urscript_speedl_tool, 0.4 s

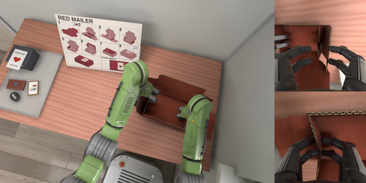R 268 958 152, 5 100 -1, -94 5 35, 0, tips 20 -7 139, 18 8 130, -18 8 130, -18 -8 130. L 45 844 236, 19 98 -7, -92 20 34, 43, tips 19 29 131, 18 -29 131, -18 -30 131, -18 29 131. Base. Camera 981, 1 96 29, 100 -1 0

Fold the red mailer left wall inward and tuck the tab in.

speedl(in_tool([0.000, 0.001, 0.000, 0.00, 0.00, 0.00]), a=5) # right
rq_move(255) # right
set_thumb([0.000, 0.000, 0.000]) # right
set_index([0.000, 0.000, 0.000]) # right
set_middle([0.000, 0.000, 0.000]) # right
set_ring([0.000, 0.000, 0.000]) # right
speedl(in_tool([0.001, 0.208, -0.017, 0.32, 0.01, 0.00]), a=5) # left
rq_move(169) # left
set_thumb([-0.003, 0.001, 0.000]) # left
set_index([0.000, 0.000, 0.000]) # left
set_middle([0.000, 0.000, 0.000]) # left
set_ring([0.000, 0.000, 0.000]) # left
set_base([0.000, 0.000, 0.000])
